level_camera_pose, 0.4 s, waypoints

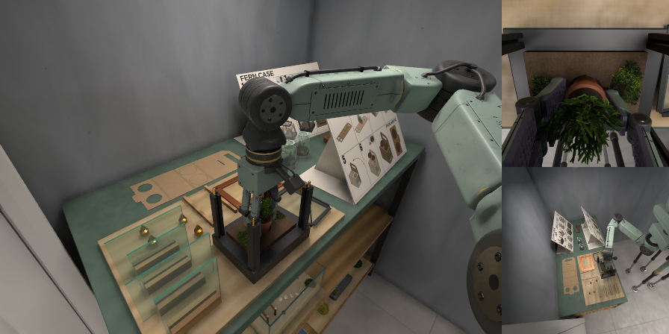R 19 362 376, 0 100 0, 74 0 67, 48. Base. Camera 444, -1 53 85, 100 1 0
R505591344500600500574500567048 B500500500

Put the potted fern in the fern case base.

R505591344500600500573500568069
